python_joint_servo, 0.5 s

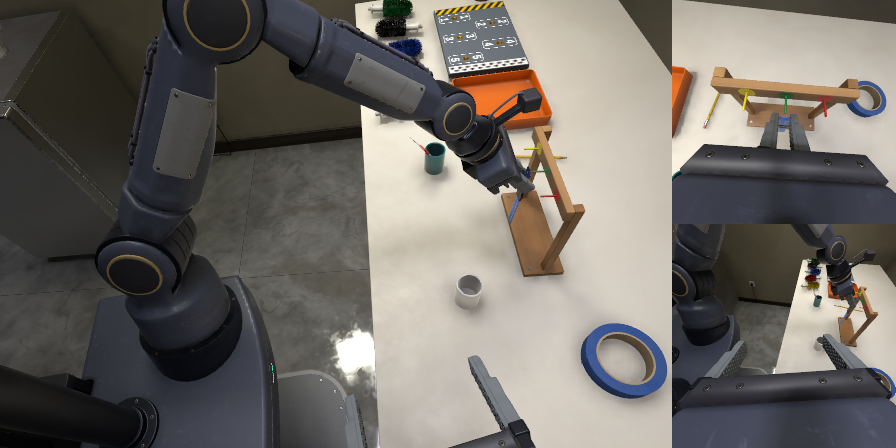R joints 4 13 7 109 43 68 64, 383 -52 334, -8 87 -48, 99 13 8, 110. L joints -1 35 -15 93 10 12 150, 638 280 172, 64 -7 -77, -11 -99 0, 14. Torso joints 532. Camera 360 -133 747, -6 56 -82, 98 -11 -15
right.servo_j([0.070, 0.220, 0.124, 1.907, 0.752, 1.192, 1.110])
right.gripper.move(0.110)
left.servo_j([-0.026, 0.614, -0.255, 1.618, 0.168, 0.205, 2.622])
left.gripper.move(0.014)
torso.move(0.532)

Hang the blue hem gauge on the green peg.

left.servo_j([-0.034, 0.653, -0.263, 1.559, 0.175, 0.228, 2.629])
left.gripper.move(0.011)
